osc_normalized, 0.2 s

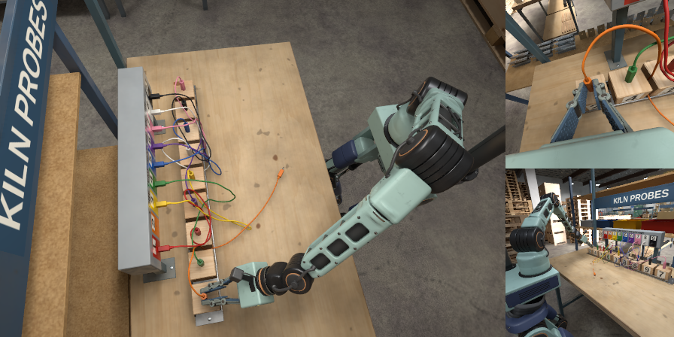R 684 348 102, 76 0 -64, 0 -100 0, 16. Base. Camera 614 405 1008, -11 -40 -91, -98 17 4

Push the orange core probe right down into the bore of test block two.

[-0.001, 0.005, 0.002, -0.011, 0.001, 0.005, 0.55, 0.000, 0.000, 0.000]
